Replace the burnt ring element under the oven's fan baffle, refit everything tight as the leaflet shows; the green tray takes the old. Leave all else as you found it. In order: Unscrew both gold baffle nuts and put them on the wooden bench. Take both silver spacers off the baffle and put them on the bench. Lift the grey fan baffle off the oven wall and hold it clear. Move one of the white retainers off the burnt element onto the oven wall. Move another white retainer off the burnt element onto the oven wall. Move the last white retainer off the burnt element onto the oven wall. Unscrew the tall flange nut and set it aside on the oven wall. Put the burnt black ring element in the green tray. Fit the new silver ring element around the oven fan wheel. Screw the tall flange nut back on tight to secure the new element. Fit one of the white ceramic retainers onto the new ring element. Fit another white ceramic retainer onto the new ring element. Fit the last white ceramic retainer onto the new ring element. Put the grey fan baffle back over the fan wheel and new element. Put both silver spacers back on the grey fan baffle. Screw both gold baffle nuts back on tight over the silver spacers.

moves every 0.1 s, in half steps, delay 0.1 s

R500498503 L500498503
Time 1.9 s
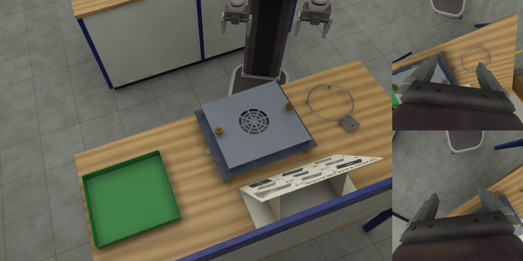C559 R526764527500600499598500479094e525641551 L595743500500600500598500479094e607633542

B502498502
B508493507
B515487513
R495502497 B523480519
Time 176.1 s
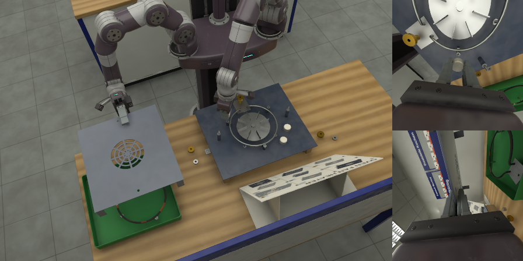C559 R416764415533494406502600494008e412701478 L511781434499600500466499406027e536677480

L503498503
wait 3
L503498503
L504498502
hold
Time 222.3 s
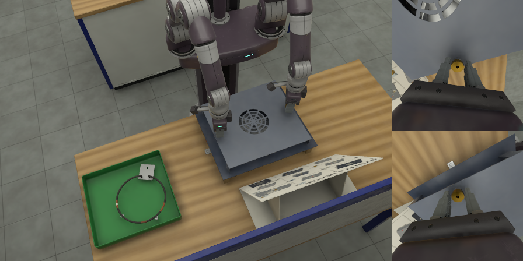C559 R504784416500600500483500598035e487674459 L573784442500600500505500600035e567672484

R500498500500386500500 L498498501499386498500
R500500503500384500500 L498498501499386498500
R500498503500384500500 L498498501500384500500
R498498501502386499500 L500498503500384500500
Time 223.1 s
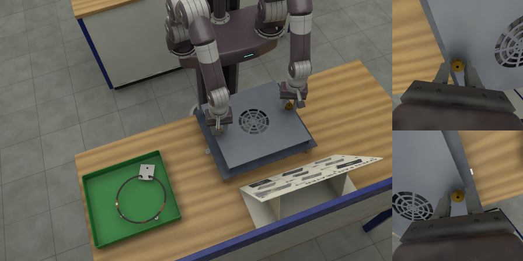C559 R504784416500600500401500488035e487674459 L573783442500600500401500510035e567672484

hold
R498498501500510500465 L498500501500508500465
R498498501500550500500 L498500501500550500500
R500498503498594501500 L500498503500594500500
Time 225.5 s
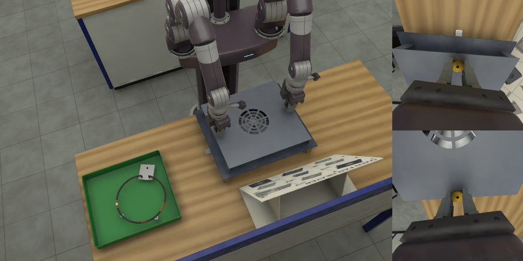C559 R504784416500600500522500402025e487675459 L573784442500600500500500400025e568672484

R498498501498614501500 L500498503500616500500
R498500501498616501500 L500498503500618500500
R498498501498616501500 L500498503500614500500
R498498501500608503500 L500498503500606500500
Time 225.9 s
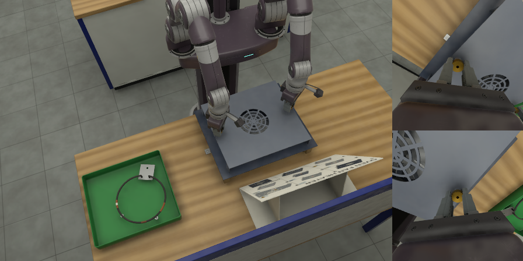C559 R504784416501600500448500415025e487675459 L573784442500600500430500429025e567672484

R498498501500568503500 L500498503500568500500
L500498503500524500500
hold
R500498503500500500500
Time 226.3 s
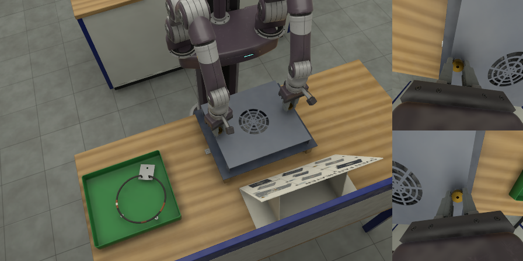C559 R504784416500600500418500443025e487675459 L573784442500600500407500463025e568672484

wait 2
R500498503500450500510 L500498503500450500510
R500498503500400500500 L500498503500400500500
R498498501500386500500 L498498501500384500500
R498498501500386500500 L498498501500386500500
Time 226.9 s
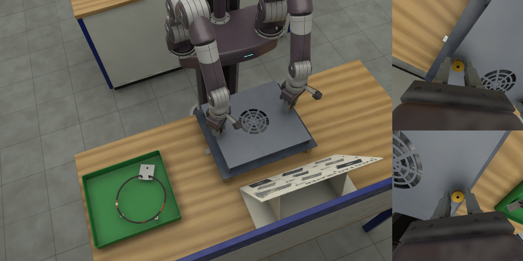C559 R504784416500600500464500407035e487675460 L573784442500600500445500417035e568672484

R498500501502384499500 L498498501500386500500
R501500502502384499500 L498498501500384500500
R501498502502384499500 L498498501502384499500
R498498501502384499500 L500498503502384499500
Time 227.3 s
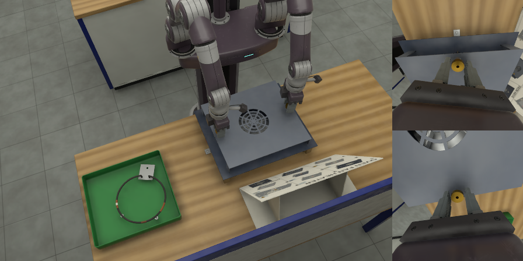C559 R504784416500600500551500414035e487675459 L573784442500600500530500405035e567672484

R498498501500386497500 L501498502500386500500
R500498503499386498500 L500498500500384500500
R500498503500384500500 L498500501500384500500
R498498501500384500500 L500500503500386500500
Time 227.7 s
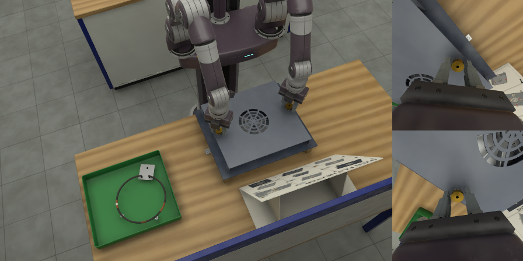C559 R504784416500600500599500485035e487675460 L573784442500600500593500463035e568672484

R498498501500384500500 L500498503500386500500
R500498503500384500500 L498498501500382500500
R500498503502384499500 L498498501500382500500
R498500501502384499500 L500498503500384500500
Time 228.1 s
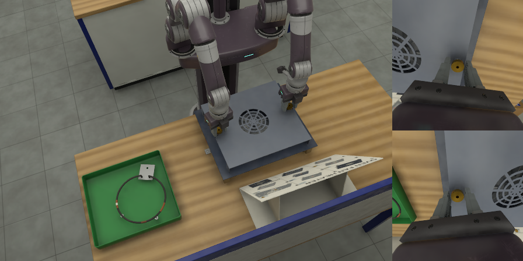C559 R504784416500600500574500567035e487675460 L573784442500600500587500549035e568672484

R498500501500384500500 L500498503500384500500
R500498503500384500500 L498498501500386500500
R500498503500382500500 L498498501500384500500
R500498500500386500500 L500498503500384500500
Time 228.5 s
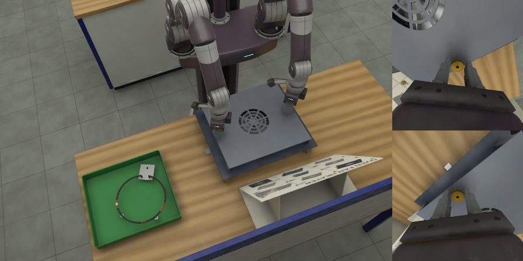C559 R504784416500600500505500600035e487675460 L573784442499600500528500596035e568672484

R498498501500386500500 L500498503502384499500
R500498503502384499500 L498498501502384499500
R500498503502384499500 L498500501499386498500
R498498501499384498500 L501500502499384498500
